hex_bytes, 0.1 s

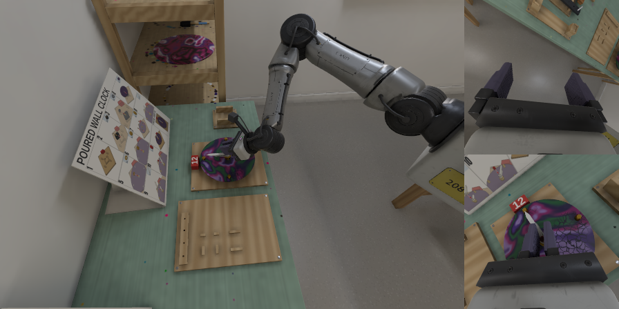R -17 580 486, -74 60 31, 39 0 92, 11. L 405 384 -182, -59 81 2, -31 -25 92, 94. Base. Camera 659, 0 79 62, 100 -1 0

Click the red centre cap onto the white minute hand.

800800800800800800B89800800800800800800000800800800
